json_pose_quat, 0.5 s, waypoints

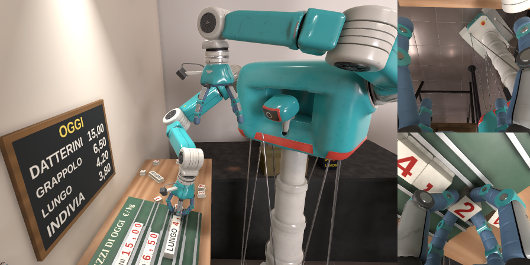R 440 -202 53, 18 -18 -97, -73 -69 0, 23, tips 0 -17 124, 20 0 123, 0 20 123, -18 0 124. L 418 -25 431, 0 0 -100, 0 -100 0, 126, tips 0 73 123, 73 0 123, 0 -73 123, -73 0 123. Base. Camera 846 372 573, -64 -71 -31, -73 68 -4
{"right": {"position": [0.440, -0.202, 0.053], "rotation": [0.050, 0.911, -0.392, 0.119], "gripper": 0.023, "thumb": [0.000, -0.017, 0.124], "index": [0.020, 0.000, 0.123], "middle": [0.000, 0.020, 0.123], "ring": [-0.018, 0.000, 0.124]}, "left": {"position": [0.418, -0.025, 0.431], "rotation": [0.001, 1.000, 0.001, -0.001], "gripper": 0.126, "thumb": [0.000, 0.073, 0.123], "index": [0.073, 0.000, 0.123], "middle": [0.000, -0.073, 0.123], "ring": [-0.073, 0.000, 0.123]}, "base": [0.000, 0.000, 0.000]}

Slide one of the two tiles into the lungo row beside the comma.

{"right": {"position": [0.431, -0.205, 0.065], "rotation": [0.051, 0.911, -0.392, 0.119], "gripper": 0.053, "thumb": [0.000, -0.033, 0.123], "index": [0.034, 0.000, 0.123], "middle": [0.000, 0.034, 0.123], "ring": [-0.034, 0.000, 0.123]}, "left": {"rotation": [0.000, 1.000, 0.000, -0.001]}, "base": [0.000, 0.000, 0.001]}
